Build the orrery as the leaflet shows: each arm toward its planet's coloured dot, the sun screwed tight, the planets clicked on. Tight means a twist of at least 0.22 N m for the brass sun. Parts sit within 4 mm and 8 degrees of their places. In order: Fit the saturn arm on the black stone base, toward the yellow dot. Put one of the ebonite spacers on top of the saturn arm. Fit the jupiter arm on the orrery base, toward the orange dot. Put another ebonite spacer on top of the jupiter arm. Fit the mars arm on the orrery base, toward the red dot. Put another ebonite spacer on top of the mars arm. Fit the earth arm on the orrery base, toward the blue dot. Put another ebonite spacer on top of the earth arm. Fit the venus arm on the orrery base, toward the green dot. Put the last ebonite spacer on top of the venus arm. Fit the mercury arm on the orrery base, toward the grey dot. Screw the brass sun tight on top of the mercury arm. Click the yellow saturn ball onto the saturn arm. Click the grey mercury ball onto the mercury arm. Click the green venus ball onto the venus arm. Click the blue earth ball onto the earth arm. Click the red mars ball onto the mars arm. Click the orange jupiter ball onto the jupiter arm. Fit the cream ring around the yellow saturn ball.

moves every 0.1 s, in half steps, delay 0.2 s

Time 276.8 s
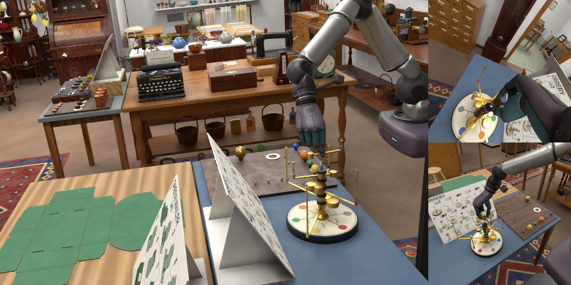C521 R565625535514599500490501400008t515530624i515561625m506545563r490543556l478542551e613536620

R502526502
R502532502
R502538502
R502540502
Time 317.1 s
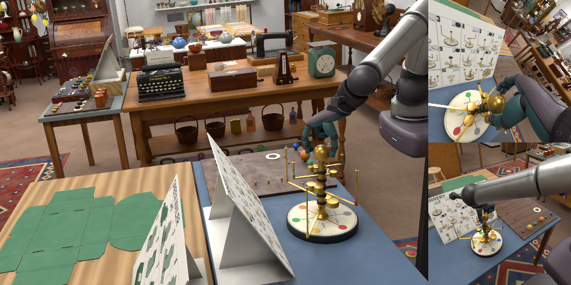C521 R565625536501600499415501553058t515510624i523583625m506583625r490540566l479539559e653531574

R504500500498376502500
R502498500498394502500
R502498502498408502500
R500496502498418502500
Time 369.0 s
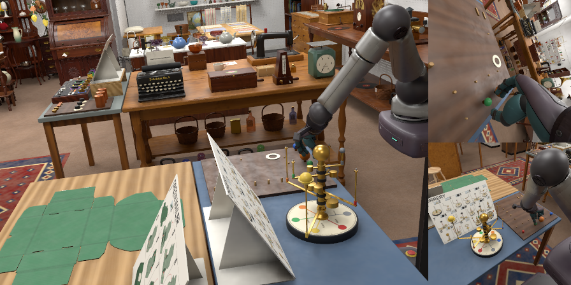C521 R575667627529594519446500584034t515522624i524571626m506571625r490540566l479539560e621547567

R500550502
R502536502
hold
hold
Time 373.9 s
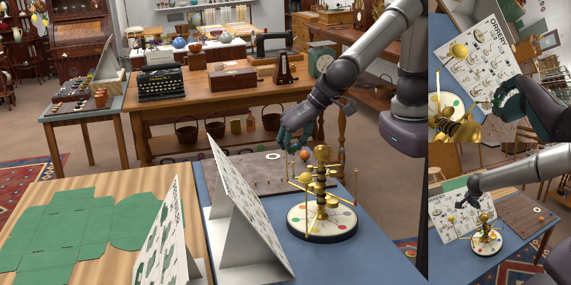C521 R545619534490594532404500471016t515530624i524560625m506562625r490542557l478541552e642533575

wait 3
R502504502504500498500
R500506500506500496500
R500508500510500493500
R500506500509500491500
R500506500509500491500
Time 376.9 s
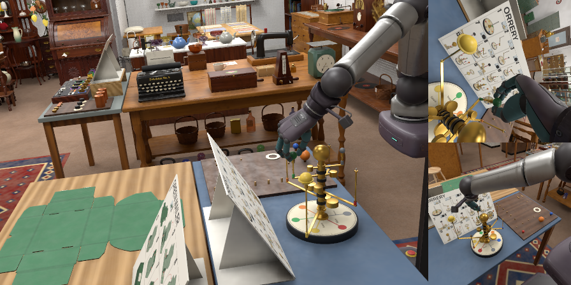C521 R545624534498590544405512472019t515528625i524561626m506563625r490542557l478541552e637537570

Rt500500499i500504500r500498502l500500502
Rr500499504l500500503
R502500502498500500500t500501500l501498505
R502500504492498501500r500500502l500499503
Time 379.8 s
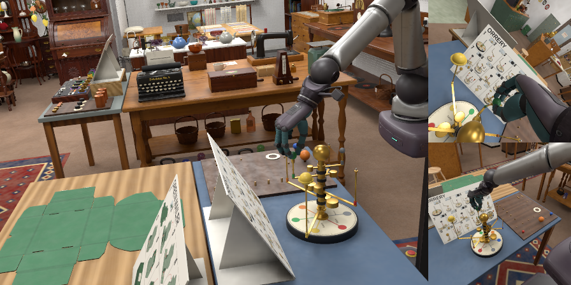C521 R545623535500600500406500466012t515533624i524559625m506561624r490540563l479539557e636529588

R502524504t502520492i498490496m499491496r500500497
R502524504t502521493r500500497l500500498
Rl500500498
R502522504r499501498l500500498
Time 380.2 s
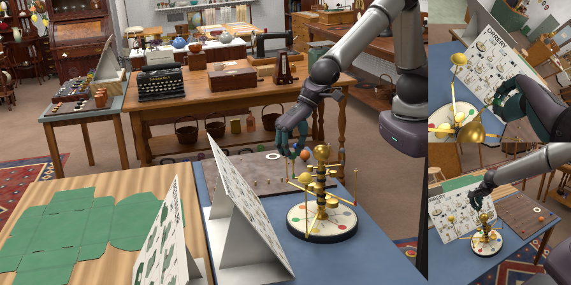C521 R545624534499600499406499466011t515533623i524559625m506560624r491540560l479540554e635529587

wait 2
R502514504r500501499l500501499
R502508504
R502502504
R502500504r500501499l500501499
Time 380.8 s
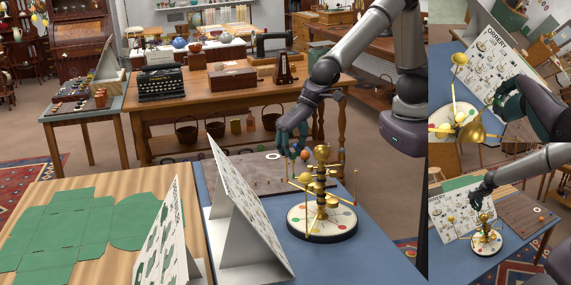C521 R545624534499600500406499466011t515533624i524558625m505560624r490541557l479541552e636529588

R500498504
R500496504
R500496504
hold
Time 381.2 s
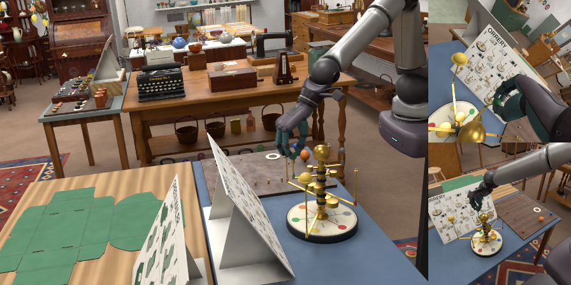C521 R545624534500600500406500466011t515534624i524558624m505561625r490542556l478542551e636529588

hold
Rt502519493m500489495r500501499
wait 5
Rt501510497i499496499m500494498
Rt500499500i500499500m500499500
Rt500498500i500502500m500502500
Rt500496500i500504500m500505500
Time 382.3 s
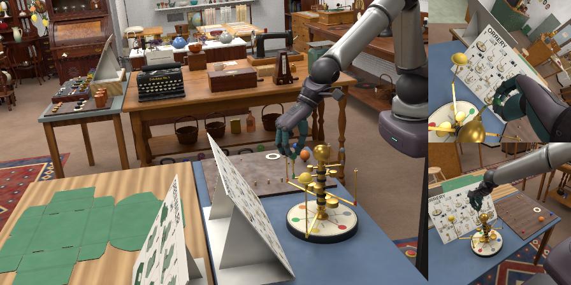C521 R545623534500600500406500466010t515534624i524558625m505561625r490543556l478542551e636529588

Rt500490500i501511500m500511500r500499502l500499501
Rt500489500i500512500m500509500r500498506l501498505
Rt500492500i499508500m501505500r500499504l500499504
Rt500497500r500497504l501498504
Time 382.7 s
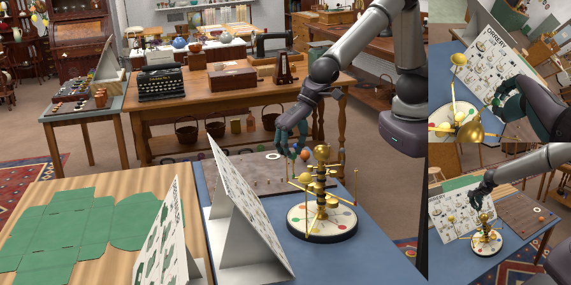C521 R545623535500600500406500466025t515527624i525565625m505568625r490542557l478541551e636529588

Ri499501501r500499505l500499504
Rl501499504
hold
Rr500500502l500500502
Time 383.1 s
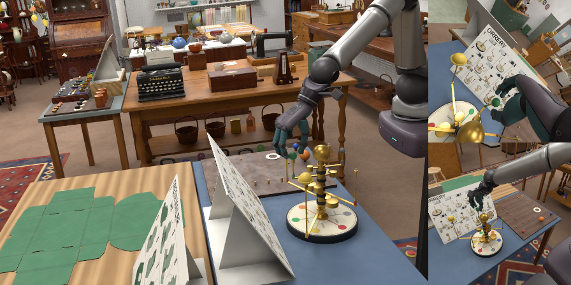C521 R545623535500600500406500466034t515522624i524571625m506571625r490540563l479539557e636529588

R502488504l500500501
R503468508500502500500
R502464530502510502500
R503484568504524502500
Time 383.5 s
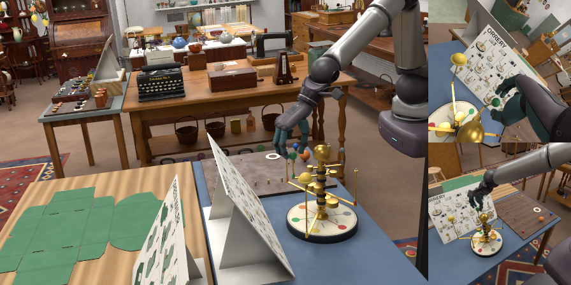C521 R545621535500600500406500466034t515522624i523572626m506571625r490540566l479539560e636528589

R503512606508536501500
R503536630510544501500
R502546640510548501500
R502550644510550501500
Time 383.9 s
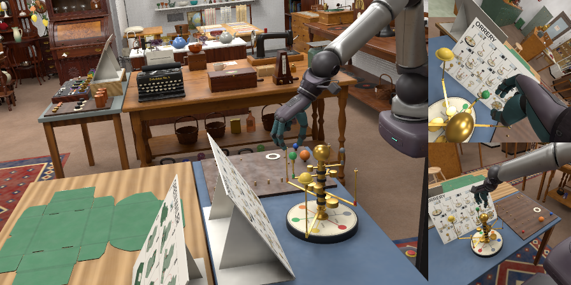C521 R545621548500600503402500481034t515522624i523572626m506571625r490540566l479539560e641527590

R502552646510550501500
R504554646512550499500
R508554646512550499500
R510552648512550499500
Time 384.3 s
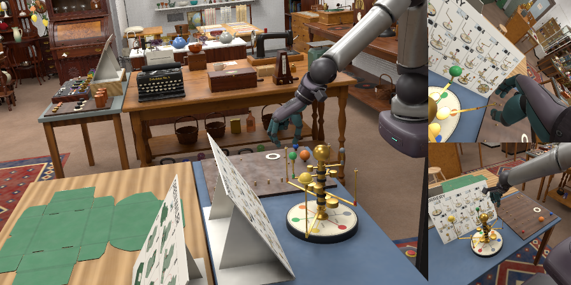C521 R545630573502600509401501511034t515522624i523572626m506571625r490540566l479539560e642527587

R514552645512550497500
R518552645512550497500
R522552645512550495500
R526552645510550495500
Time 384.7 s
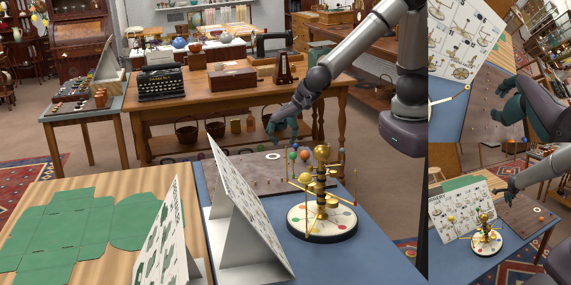C521 R547637593505599513406500534034t515522624i523572626m506571625r490540566l479539560e639530582

R530550644510548495500
R534552646510548495500
R538550644510548493500
R542550641510548493500
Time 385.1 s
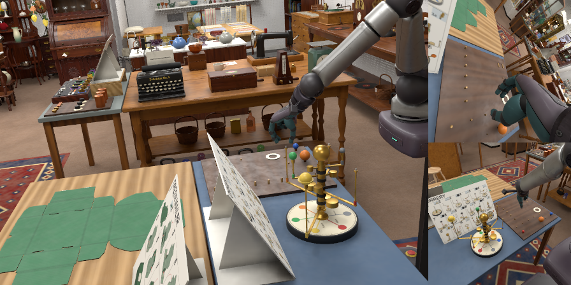C521 R551645615512598516418500558034t515522624i523572626m506571625r490540566l479539560e632534578

R546550641508548493500
R548550641508546493500
R550550641508546493500
R550550643505546492500
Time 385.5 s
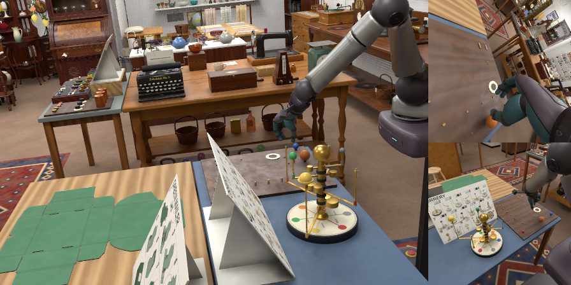C521 R558653637520597516436500577034t515522624i523572626m506571625r490540566l479539560e621540577

R550550641505546492500
R550548641505546492500
R543548623503540492500
R535546594504530494500
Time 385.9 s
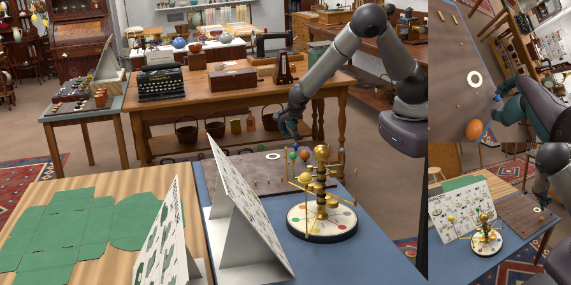C521 R566661662529595513460500591034t515522624i523572626m506571625r490540566l479539560e607547583

R522536561502518496500
R512524531502510498500
hold
hold
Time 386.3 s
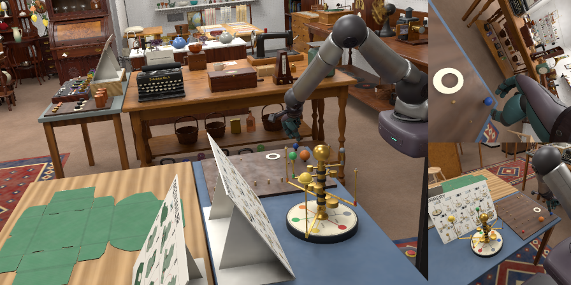C521 R570666671532594510469500595034t515522624i523572626m506571625r490540566l479539560e598554589

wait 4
R502500500
hold
hold
R502520500
R502538500
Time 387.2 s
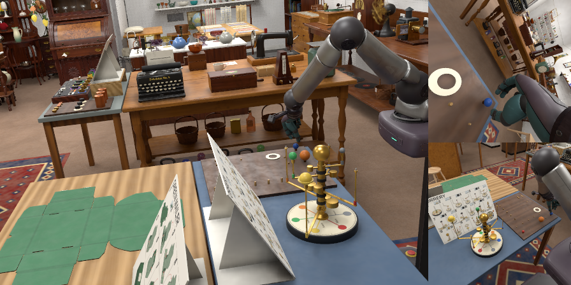C521 R570666671533594510470500595034t515522624i523572626m506571625r490540566l479539560e598554589

R502552500
R502550500
R502536500
hold
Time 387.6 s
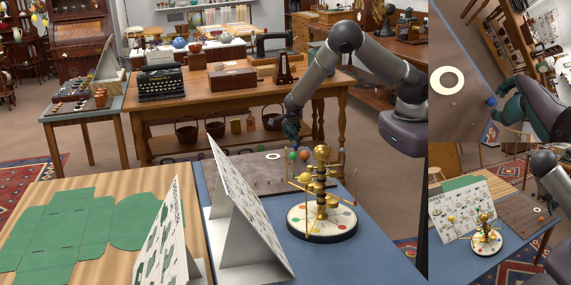C521 R570672671533594510470500595034t515522624i523572626m506571625r490540566l479539560e594559588

hold
hold
hold
Rt500504501i500494500m500495500
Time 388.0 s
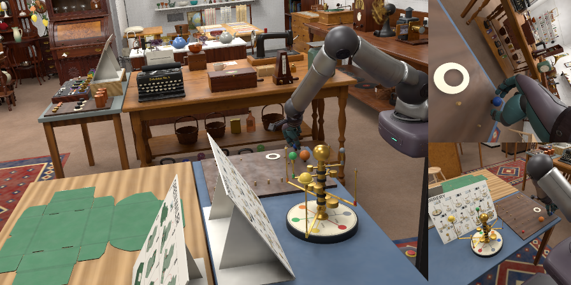C521 R570675671533594510470500595034t515522624i523572626m506571625r490540566l479539560e593561588

hold
Rt500504500i500494500m500495500
Rt500506500i500494500m500495500
Rt500506500i500494500m500495500
Ri500494500m500495500
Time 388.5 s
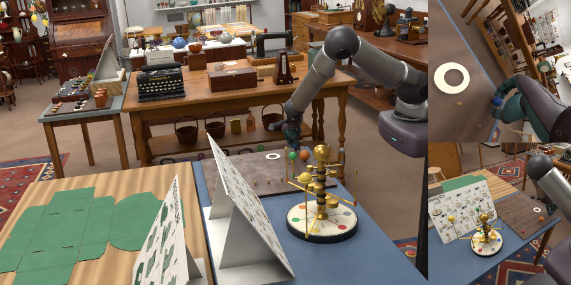C521 R570675671533594510470500595025t515526625i523565626m506566625r490540566l479539560e593561588

Rt500500499m500499500
Rt500505498i500497499m500498499
Rt500509497i499496498m500497498r500500497l500500497
R502492502l501500497
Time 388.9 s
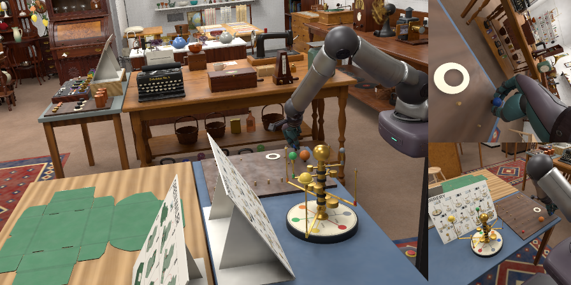C521 R570675671533594510470500595018t515529624i524561626m506563626r490540566l479539560e593561588

R502480498m500496499r500500497
R502466478498492502500t501508499r500500497l501501497
R505456450498484502500e554448470
R506448415500472502500r500500497e577438449
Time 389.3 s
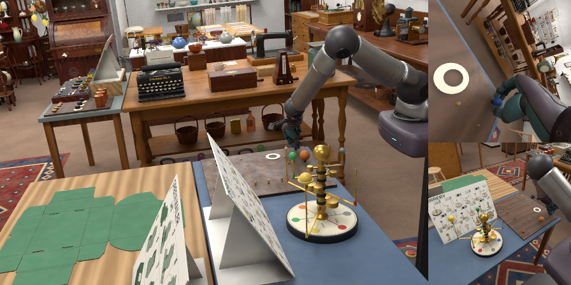C521 R570672670533594511469500595017t515530624i524561625m506562625r491540562l479539556e595559588

R508442389500464500500r500501497l500500498e598434433
R509440373500458500500e613434428
R511440367500458500500e626436435
R511440367500456500500r499501499l500501499e633438449
